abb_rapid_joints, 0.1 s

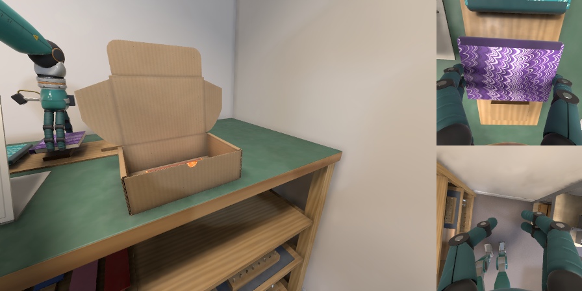R joints 83 54 -63 116 -117 98 -11, 489 -158 973, 39 -15 -91, -7 -99 13, 40, tips 0 -30 146, 12 28 146, -12 28 147. L joints 68 117 -106 72 -54 61 33, 176 754 903, -9 2 -100, 25 97 0, 126, tips 0 81 142, 12 -80 143, -12 -80 143. Torso joints 474. Base. Head 46 20. Camera 173 67 1066, 65 67 -35, 72 -70 0
T_ROB_R: MoveAbsJ [82.8,54.3,-62.5,116.3,-116.6,97.7,-11.4], vmax, fine, tool0;
T_ROB_R: g_MoveTo 40.4;
T_ROB_R: Set_thumb [0.0,-29.5,145.8];
T_ROB_R: Set_index [11.5,28.0,146.4];
T_ROB_R: Set_middle [-11.5,27.9,146.8];
T_ROB_L: MoveAbsJ [67.6,116.6,-106.2,72.3,-53.9,60.8,33.2], vmax, fine, tool0;
T_ROB_L: g_MoveTo 126.1;
T_ROB_L: Set_thumb [0.0,81.0,142.1];
T_ROB_L: Set_index [11.5,-79.9,143.2];
T_ROB_L: Set_middle [-11.5,-80.3,142.9];
Set_torso [474.1];
Set_base [0.0,0.0,0.0];
Set_head [45.9,20.5];

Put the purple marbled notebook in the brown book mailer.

T_ROB_R: MoveAbsJ [82.8,54.2,-62.6,116.2,-116.6,97.6,-11.5], vmax, fine, tool0;
T_ROB_R: g_MoveTo 40.5;
T_ROB_R: Set_thumb [0.0,-29.9,145.9];
T_ROB_R: Set_index [11.5,28.1,146.3];
T_ROB_R: Set_middle [-11.5,28.0,146.7];
T_ROB_L: MoveAbsJ [69.1,118.5,-99.6,72.1,-58.3,68.2,35.5], vmax, fine, tool0;
T_ROB_L: Set_thumb [0.0,58.2,149.6];
T_ROB_L: Set_index [11.5,-62.1,149.2];
T_ROB_L: Set_middle [-11.5,-61.4,149.4];
Set_base [0.1,-0.1,0.0];
